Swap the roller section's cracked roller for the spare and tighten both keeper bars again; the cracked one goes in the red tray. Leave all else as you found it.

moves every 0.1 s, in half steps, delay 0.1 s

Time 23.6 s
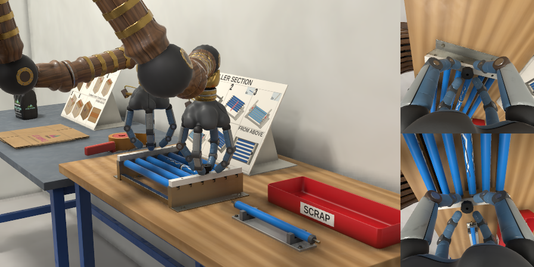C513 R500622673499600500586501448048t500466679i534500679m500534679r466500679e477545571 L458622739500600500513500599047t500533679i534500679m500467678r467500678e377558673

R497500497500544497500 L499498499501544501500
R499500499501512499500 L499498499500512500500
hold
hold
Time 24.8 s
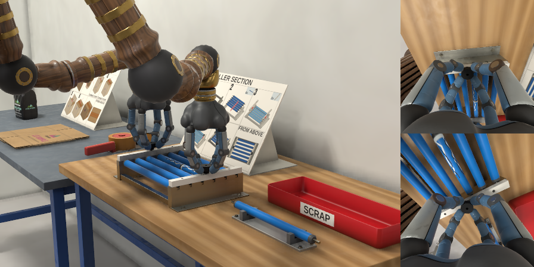C513 R500622673500600500575500433028t500476679i524500679m500524679r476500679e475546571 L458622739500600500531500595030t500525679i524500678m500476678r475500678e377558673

R499498499500470500500t500507496i491500495m500490495r511500495 L500498497500470500500i486500494m500513494
R500498497500434500500t500507497m500489495r511500495e534482498 L500496497500434500500m500512494
R500496497500412500500t500507497i491500496m501489495r511500495 L499498499500412500500r513501494
R500496497500406500500t500508496i490500495m501488494r512500494e547472497 L499498499500406500500
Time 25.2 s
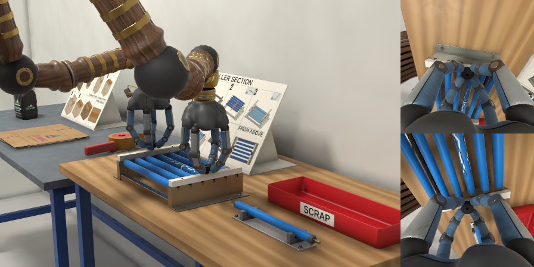C513 R500622673500600500593500463025t500478678i523500677m499523678r478500678e478545571 L458622739500600500497500600027t500524678i523500678m500477678r476499678e377558673

R500496497500406500500t500509495i488500494m501487493r513500493 L497498497500406500500i487500493
R500496497500408500500m500487493e548466501 L499498499500408500500
R499496499500408500500 L499498499500408500500
R499496499500406500500e549462506 L499498499500406500500
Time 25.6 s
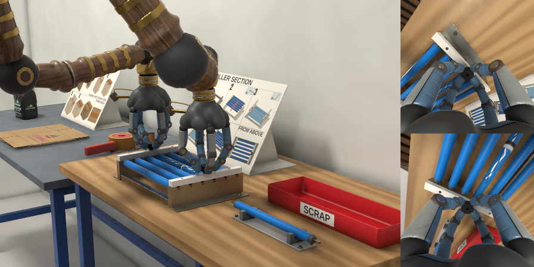C513 R500622673501600500594499534025t500478678i523500677m500522678r478500678e488539570 L458622739500600500432500573027t500524678i523500678m500477678r477499678e377558673

R499496499499406501500 L497498497500406500500
R500496497499408501500 L497498497500408500500
R499496499500408503500e544458511 L497498497500408500500
R499496499501406501500 L497498497499406499500
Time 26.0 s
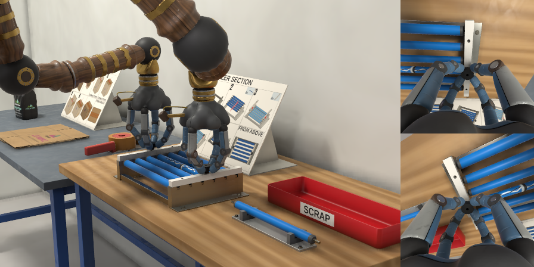C513 R500622673500600500540500592025t500478678i522500677m500522678r478500678e500529571 L458622739500600500400500500027t500523678i523499678m500477678r476499678e378558672

R499496499500406500500 L497498497499406499500
R499496499500408500500e535458519 L497498497500408500500
R499496499500408500500 L497498497500408500500
R499496499500406500500 L497498497500406500500m499513494r513503494
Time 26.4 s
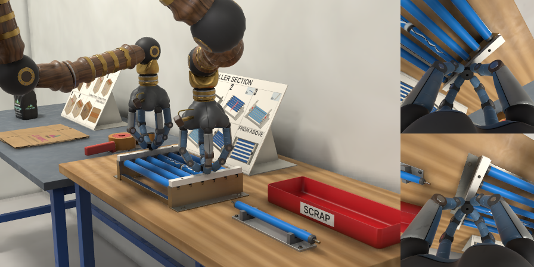C513 R500622673501600500469500595025t500478678i522500677m500522678r478500678e508520573 L458622739500600500425500434027t500523678i523499678m500477678r476499678e378558672

R499496499499406501500e529456522 L497498497500406500500
R499496499499406501500 L497498497499408499500
R499496499500408500500 L497498497499408499500
R497496497500408500500e521460522 L497498497500406500500
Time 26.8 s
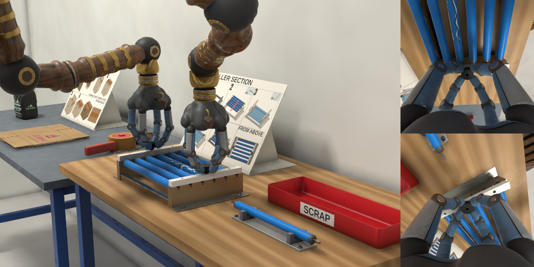C513 R500622673500600500419500558025t500478678i523500677m500522678r478500678e513513577 L458622739500600500478500402027t500523678i523499678m500477678r477500678e379558671

R497496497500406500500 L497498497500406500500
R499496499500406500500i489501495m500488494r513501493 L497498497500408500500
R499496499500408500500e515464524 L499498496500408500500
R497496497500408500500 L499498496500406500500
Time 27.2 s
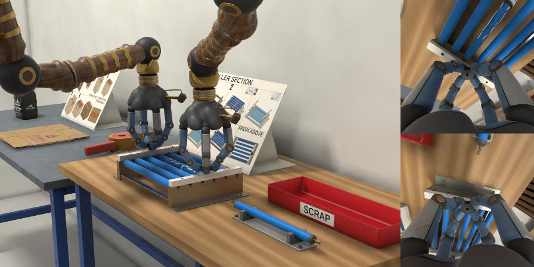C513 R500622673500600500401500489025t500478678i523500677m500522678r478500678e517505581 L458622740500600500549500413027t500523678i523499678m500477678r477500678e379558671

R497496497500406500500 L497498497500406500500
R499496499500406500500 L497498497500408500500
R499496496500406500500e509466527 L499498496500408500500
R499496496500408500500 L499498496500406500500
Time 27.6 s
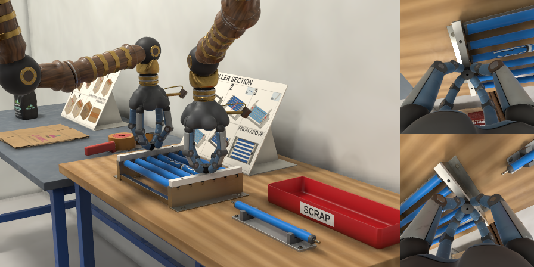C513 R500622673500600500433500426025t500478678i523500678m500522678r478500678e519498586 L458622740500600500594500467027t500524678i523500678m500477678r477500678e380558671

R499496499500408500500 L499498496501406499500
R499496499500412500500 L499498496501412499500
R500496497500442500500 L499498496500444500500e503498509
L500498497500480500500
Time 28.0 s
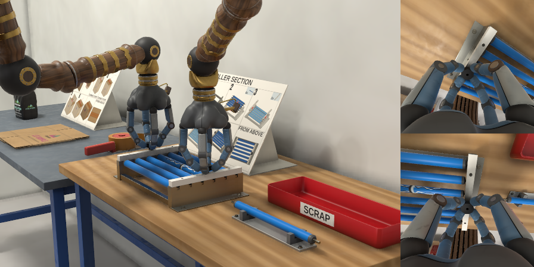C513 R500622673501600500493500400025t500478678i523500678m500522678r478500678e521491590 L458622739500600500594500533027t500524679i523500678m500477678r477500678e380558670

Rt500508496i491501495m500490495r510501495
Rt500506497i493501496m500492496r508501496
R500496497500500500500
hold
Rt500504498i496501498m500496498r505500498 Lt500495498i492500497m499506497r507501497
R499496496500502500500t500501500i499500500m500499500r501500500 L500498497500502500500t500499500i499500500m500501500r501500500
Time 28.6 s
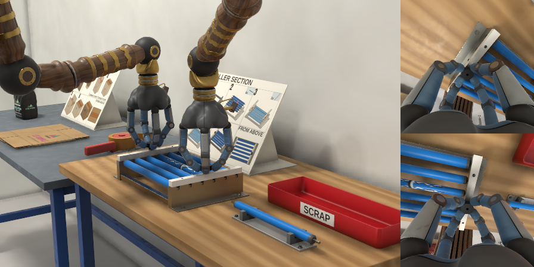C513 R500622673500600500497500400025t500478678i523500677m500523678r478501678e521490591 L458622739500600500593500536027t500524679i523500678m500477678r477500678e379558670

Rt500499500i501500500m500501500r499500500 Lt500501500i501500500m500499500r499500500
Rt500498500i501500500m500501500r499500500 Lt500502500i501500500m500499500r498500500
R500498497500520500500t500498499i502500499m500502499r498500499e499502501 L497500497500520500500t500502499i502500499m500498499r498500499
R499498499500558500500t500498500i503500500m500503500r497500500 L499498499500558500500t500503500i502500500m500498500r497500500
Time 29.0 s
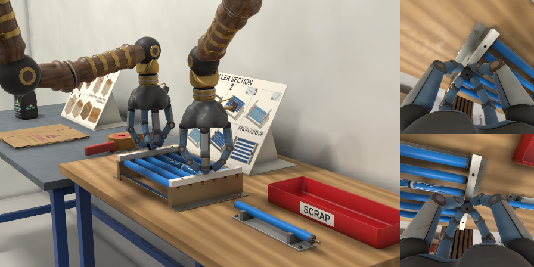C513 R500622673500600500494500400029t500475679i524500678m500524678r476500679e521490591 L458622739500600500594500533031t500526679i525499679m500475678r475500678e379558671

R499498499500584500500t500492500i509500501m500509501r491500500 L499498499500584500500t500507500i508501500m500492500r492500500
R497498497500592500500i507500501m500508501r491500500e492530483 L500498497500592500500t500507500
R497498497501594499500t500494500i506500501r494500500 L499498496500594500500
R497500497500594500500 L499498499500594500500t500502500m500497501r497500501
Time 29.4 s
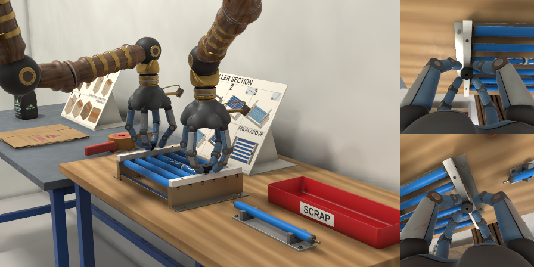C513 R500622673500600500436500423044t500468679i531500678m500532679r468500678e520495587 L459622739500600500596500471044t500533679i532500679m500469678r468500678e379558671

R499500499500594500500t500499500e489532486 L499498499500592500500
R499498499500592500500m500501500 L499498499500592500500
R497498497500592500500 L499498499500594500500
R499500499501594499500e483534485 L499498499500594500500
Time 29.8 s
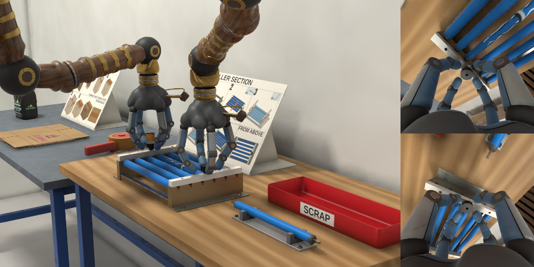C513 R500622673500600500401500485047t500467679i533500679m500533679r467500678e518502582 L458622739500600500552500415047t500534679i533500679m500467679r466500679e379558671

R499500499501594499500 L499498499500592500500
R499498499500592500500 L499500499500592500500
R497500497500592500500 L499500499500592500500
R499500499499592499500e476536489 L499498499500592500500
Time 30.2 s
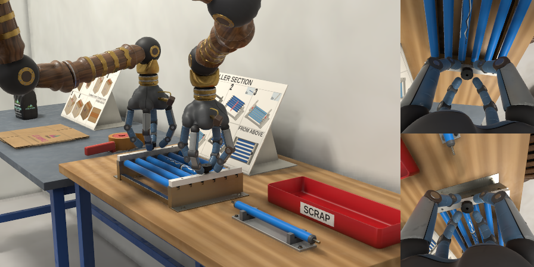C513 R500622673500600500416500555047t500467679i533500679m500534679r467500678e514510578 L458622739500600500483500402047t500534679i533500679m500467679r466500679e378558672

R499500499499592499500 L499498499500594500500
R499498499500594500500e475536488 L499498499500594500500
R497498497501594499500 L499498499500592500500
R499498499501592499500 L499498499500592500500
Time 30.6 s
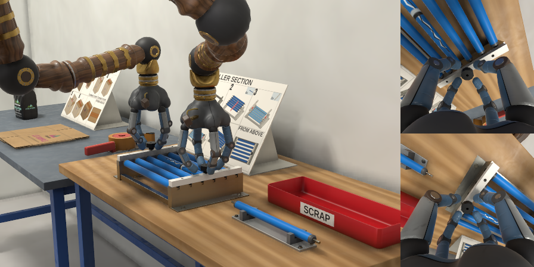C513 R500622673500600500474500597047t500467679i533500679m500534679r467500678e509519574 L458622739500600500422500438047t500534679i533500679m500467679r466500679e378558672

R499500499500592500500e466538493 L499498499500592500500
R499500499500592500500 L499498499500592500500
R499498499501592499500 L499498499500594500500
R497500497500594497500e462534497 L497498497500594500500
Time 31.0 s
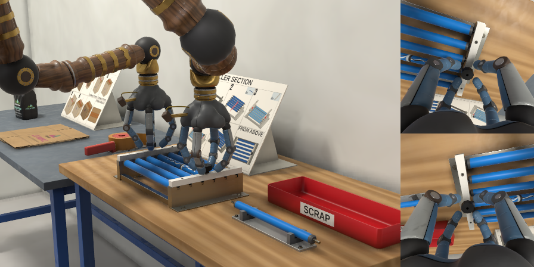C513 R500622673500600500544500590047t500467679i533500679m500534679r467500678e501528571 L458622739500600500400500505047t500534679i533500679m500467679r466500679e378558673

R497500497499594499500 L497498497501592499500
R499498499500592500500 L499498499501592499500
R499498499501592499500e459532503 L500498497501592501500
R499500499500592497500 L499498499501592501500
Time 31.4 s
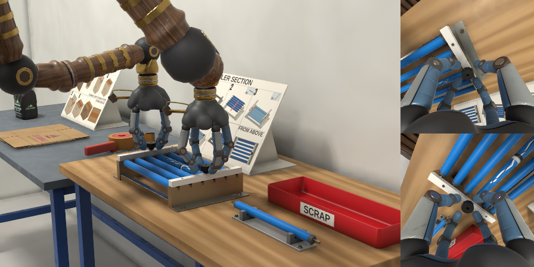C513 R500622673499600500593501537047t500467679i533500679m500534679r467500678e492536570 L458622739500600500429500570047t500534679i533500679m500467679r466500679e377558673

R499500499501592499500e460526507 L499498499500594500500
R497500500501592499500 L499498499500594500500
R499498499499592499500 L499498499501592499500
R497498497500592500500e463522510 L499498499501592499500
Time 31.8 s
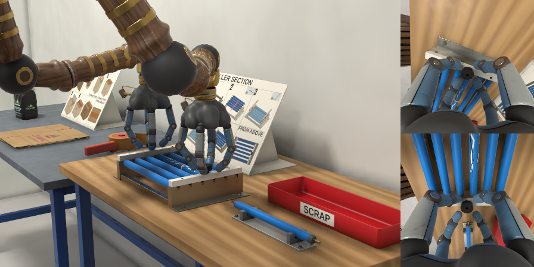C513 R500622673500600500591500458047t500467679i533500679m500534679r467500678e479544571 L458622739500600500502500600047t500534679i533500679m500467679r466500679e377558674

R497498497501568499500 L499498499500568500500
R499500499500530497500 L500498497500528500500
hold
L500498497500500500500
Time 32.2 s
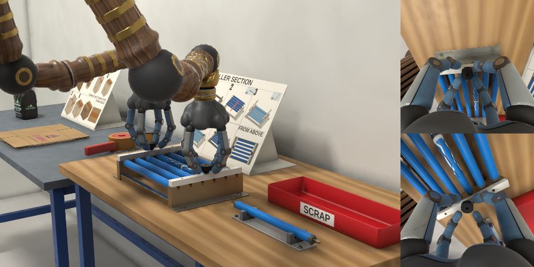C513 R500622673500600500573500432047t500467679i533500679m500534679r467500678e475546571 L458622739500600500532500595047t500534679i533500679m500467679r466500679e377558674

hold
L497498497m500501500r501500500
Rt500506500i494500500m500494500r505500500 Lt500494500i494500500m500506500r507500500
R497498497500498500500t500511500i489500500m500488500r511500500 L499500499500498500500t500489500i489500500m500511500r512500500
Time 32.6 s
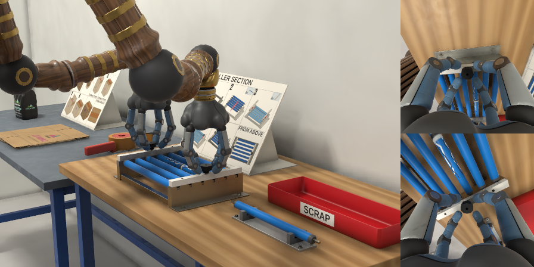C513 R500622673500600500574500432047t500467679i533500679m500534679r467500678e476546571 L458622739500600500532500595047t500534679i533500679m500467679r467500679e377558674

Rt500506500i495500500m500494500r505500500 L499500499t500499499i498500499m500503499r503500499
R500498497500498500500t500503499i494500498m500494498r506500498 L499498499500498500500t500495498i492500497m500509496r508500496
Rt500502500i497500500m500497500r502500500 Lt500496500i496500500m500504500r504500500
R499498499500498500500t500502499i498500499m500497499r502500499 L499498499500498500500t500497501i497500501m500503501r503500501
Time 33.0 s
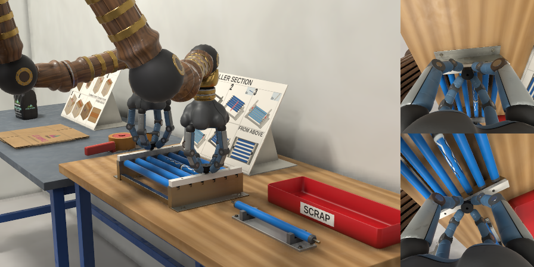C513 R500622673500600500575499433030t500475678i524500678m500524678r475500678e476546571 L458622739500600500531500595029t500525678i524500677m500476677r475500678e377558674

R497498497500474500500t500505498i493500497m500493497r506500497 L499498499500474500500t500502501i502500501m500498501r499500501
R497498497500436500500t500508496i488500494m500488494r512500494e533482497 L497500497500436500500t500499498i496500497m500505497r505500497
R499498499500412500500t500509496i486499493m500487493r512500494 L499500499500412500500t500494496i491500494m500509494r510501494
R500498497501406501500t500508496e547472497 L499498499500406500500t500492496i488500494m500512494r513501493
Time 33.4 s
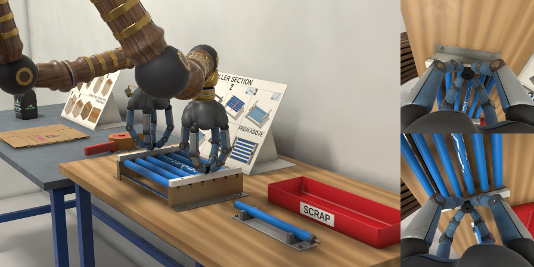C513 R500622673501600500595499470026t500477678i523500678m500522678r477500677e481543571 L458622739500600499490501599027t500524677i523500677m501478677r477499678e377558674

R500496497501406501500 L499496499500408500500
R500496497500408500500e549466503 L499496499500408500500m499510495r511501494
R499496499499408501500 L499496499500406500500
R497496497499406501500e548462507 L499496499500406500500
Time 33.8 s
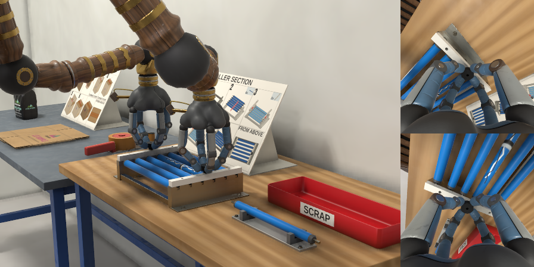C513 R500622673501600500591499541025t500477678i523500678m500522678r477501677e491537570 L458622739500600500426501568025t500523677i522500677m501479677r477499677e377558673

R497496497500406500500 L499496499500406500500
R499496496500408500500e545460510 L497496497500408500500
R500496497499408501500 L496496498500408500500
R499496499499406501500 L497496497500406500500
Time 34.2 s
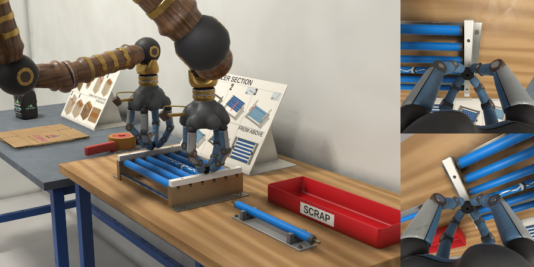C513 R500622673501600500550499587025t500477678i523500678m500522678r477501677e498531570 L459622739501600500401501511025t500523677i522500677m501478677r477499677e377558673

R497496497500406500500e538458517 L497496497500406500500
R499496496500408500500 L497496497500408500500i491499495r511502494
R500496497499408501500 L497496497500408500500
R500496497499406501500e531456521 L497496497500406500500
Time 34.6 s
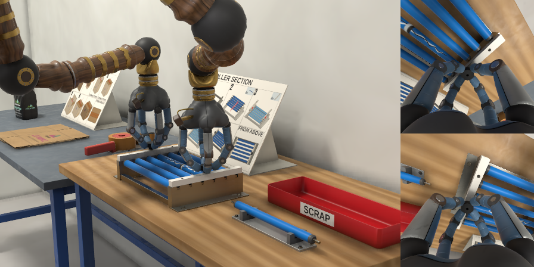C513 R500622673501600500479500598025t500477678i523500678m500522678r477501677e507522573 L459622739500600500418500443025t500523677i522500677m501479677r477499677e378558672

R499496496500406500500 L497496497500406500500
R499496496500408500500 L497496497500408500500
R500496497500408500500e525458526 L496496496500408500500
R499496499500406500500 L496496496499406499500i490499495m498510495r510501495
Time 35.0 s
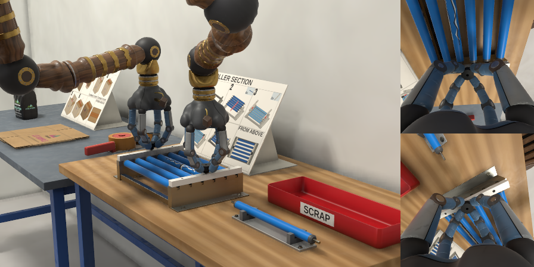C513 R500622673501600500420500560025t500477678i522500677m499522678r477501677e513513576 L458622740500600500477500403025t500523677i522500677m501479677r478499677e378558672

R499496499500406500500 L497496497499406499500
R500496497499408501500 L499496496500408500500
R500496497500408500500e515462527 L499496496500408500500
R500496497500406500500 L499496496500408500500
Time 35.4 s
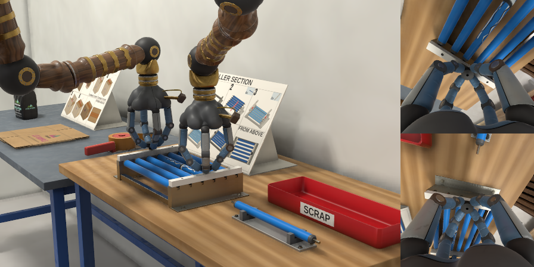C513 R500622673500600500402500482025t500477678i522500678m499522678r477500677e518502582 L458622740500600500555500416025t500523677i522500677m500479677r478499677e379558671

R499496499500406500500 L499496496500406500500
R499496499500408500500m501489495 L499496496500406500500
R500496497500408500500e508468526 L499496496500408500500
R499496499500406500500 L499496496500408500500
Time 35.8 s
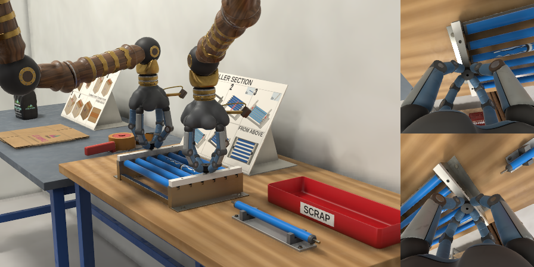C513 R500622673500600500431500428025t500477678i522500678m500522678r477500677e520497586 L458622740500600500594500465025t500523677i522500677m500479677r478499677e379558671

R499496499500406500500 L499496496500408500500
R499496499500410500500e504474521 L499496496500410500500
R499496499500440500500 L500496497500438500500
R499496499500478500500 L500496497
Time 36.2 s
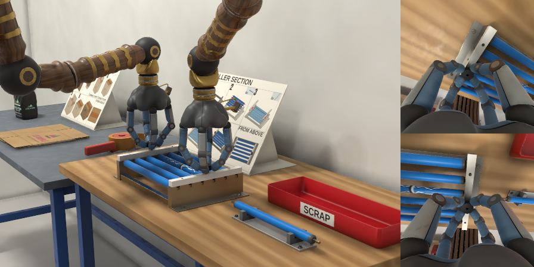C513 R500622673500600500495500400025t500477678i523500678m500522678r477501677e521490591 L458622739500600500594500535025t500523677i522500677m500479677r478499677e380558670

Lt500496498i492499496m499508496r508501496
Lt500495497i491499495m499509495r509501495
Li490499495m499510495r510501495
hold
Rt500505498i492500496m500493497r507500497 Lt500497498i494499497m499506497r506501497
Rt500501500i499500500m500499500r501500500 Lt500499500i499500500m500501500r501500500
Rt500499500i501500500m500501500r499500500 Lt500501500i501500500m500499500r499500500
R500498497500502500500t500498500i501500500m500501500r498500500 Lt500502500i502500500m500498500r498500500
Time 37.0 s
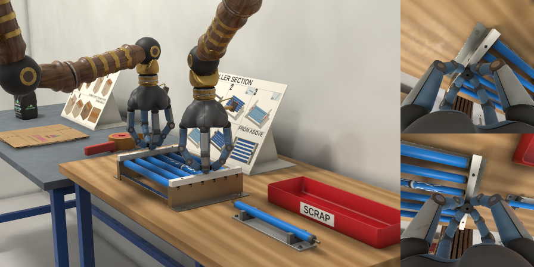C513 R500622673500600500496500400027t500476678i524500678m500523679r477501678e521489591 L458622739500600500593500536027t500524677i523500677m501478677r477499678e380558670

R500498497500518500500t500498499i502500499m500502499r498500499 L500496497500518500500t500502500
R499498496500554500500t500497499i502500499m500502499r498500499 L500496497500554500500t500503500i502500500m500498500r497500500
R497498497500582500500t500493500i508500500m500508500r493500500e495522486 L499498499500582500500t500506500i507500500m500492500r493500500
R497500497500592500500t500493501i508500501m500508501r493499501 L497498497500592500500t500506501i509500501m500490501r492501501
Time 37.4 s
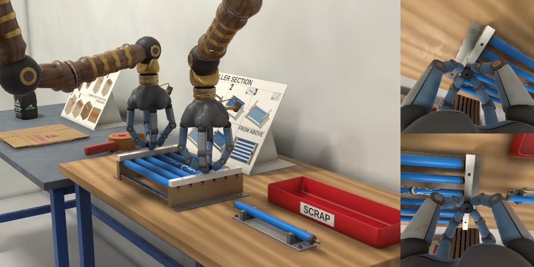C513 R500621673500600500468500405032t500473677i526500677m500525678r474501677e521492589 L459621739500600500600500509032t500527677i526500677m500475678r474499678e380558671

R499500499501594499500m500507501r494499502 L497498497500594500500t500505501
R499500499501594499500t500497501e491532481 L497500500500594500500t500503501m500496501r496501501
R499498499500592500500r498500501 L499500499500594500500t500502501i501500501
R497498497500592500500 L499498499500592500500
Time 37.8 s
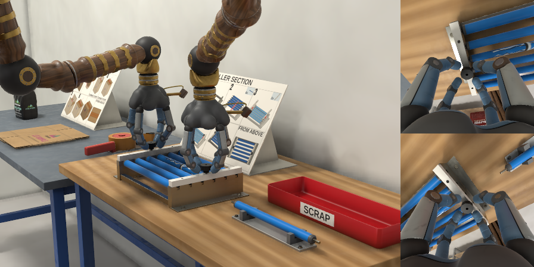C513 R500622673500600500413500450046t500467679i533500678m500533679r467500679e519499584 L458622739500600500580500440047t500533678i534500678m500466678r467500678e379558671

R497500497500594500500e486534483 L499498499500592500500
R497500497500594500500 L499498499500592500500
R499498499500592500500i501500500 L499498499500592500500
R499498499500592497500 L499498499500594500500
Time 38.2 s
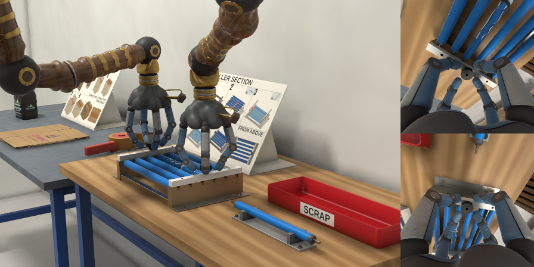C513 R500622673500600500401500511047t500466679i533500678m500533679r467500679e517505580 L458621739500600500529500404048t500534679i534500679m500466678r467500679e379558671

R499500499500592497500e481534488 L499498499500594500500
R499500499500592500500 L499498499500592500500
R499498499500594500500 L499498499500592500500
R497498497500594500500e472538488 L499498499500592500500
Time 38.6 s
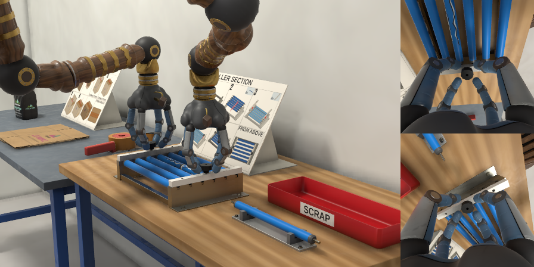C513 R500622673500600500440500580047t500466679i534500678m500533679r467500679e511516575 L458621739500600500450500413048t500534679i534500679m500466678r467500679e378558672

R499500499501592499500 L500498497500594500500
R499500499501592499500 L499498499500594500500
R497500497500592500500e469538493 L499498499500592500500
R499498499500592500500 L499498499500592500500
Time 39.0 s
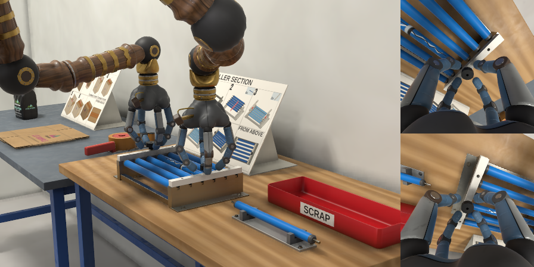C513 R500622673500600500499500600047t500466679i534500678m500533679r467500679e505523572 L458621739500600500408500460048t500534679i534500679m500466678r467500679e378558672

R499498499499594499500 L499498499500592500500
R497500497499594499500e462534497 L499498499500592500500
R499500499501592499500 L497498497500592500500
R499498499501592499500 L499498499501594499500
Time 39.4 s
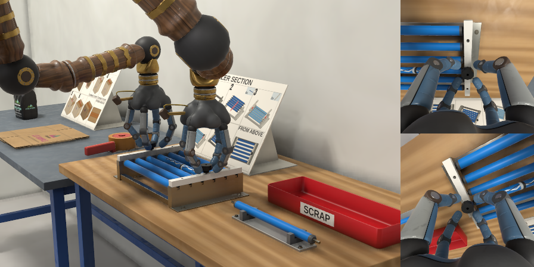C513 R500622673500600499566501575047t500466679i534500678m500533679r467500679e498531570 L458621739500600499405500530048t500534679i534500679m500466678r467500679e378558673

R497500497500592500500e459532503 L500498497501594499500
R499500499499592499500 L499498499501592501500
R499498499500592497500e460528507 L499500499501592501500
R496498498500592497500 L499500499500592500500
